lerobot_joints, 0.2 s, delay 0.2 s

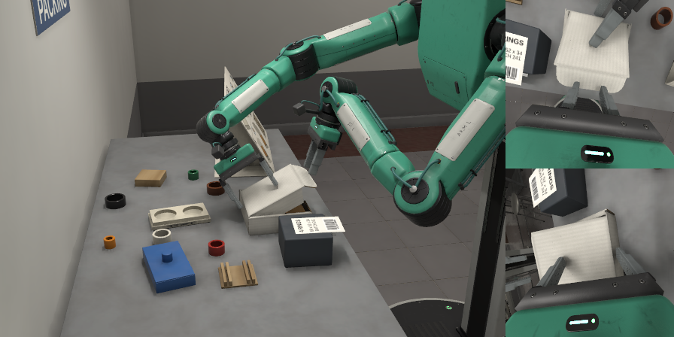R joints 72 9 -95 47 119 -83 -51, 633 0 879, -48 37 -79, 85 0 -52, 100. L joints 39 13 -62 114 26 -111 69, 487 -3 941, 32 0 -95, 0 -100 0, 40. Torso joints 725. Base. Camera 841 1317 1494, -14 -92 -38, -99 16 -2
{"right_j1.pos": 72.4, "right_j2.pos": 8.7, "right_j3.pos": -95.5, "right_j4.pos": 47.3, "right_j5.pos": 119.1, "right_j6.pos": -82.9, "right_j7.pos": -51.4, "right_grip.pos": 91, "left_j1.pos": 39.5, "left_j2.pos": 13.1, "left_j3.pos": -61.5, "left_j4.pos": 114.3, "left_j5.pos": 26.1, "left_j6.pos": -110.9, "left_j7.pos": 69.5, "left_grip.pos": 36, "t1.pos": 725.2, "forward.pos": 0.0, "left.pos": 0.0, "turn_left.pos": 0.0}

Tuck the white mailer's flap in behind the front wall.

{"right_j1.pos": 72.4, "right_j2.pos": 8.8, "right_j3.pos": -95.5, "right_j4.pos": 47.5, "right_j5.pos": 119.0, "right_j6.pos": -82.6, "right_j7.pos": -51.3, "right_grip.pos": 91, "left_j1.pos": 39.2, "left_j2.pos": 13.3, "left_j3.pos": -61.9, "left_j4.pos": 114.1, "left_j5.pos": 25.5, "left_j6.pos": -110.3, "left_j7.pos": 69.5, "left_grip.pos": 36, "t1.pos": 725.1, "forward.pos": 0.0, "left.pos": 0.0, "turn_left.pos": 0.0}
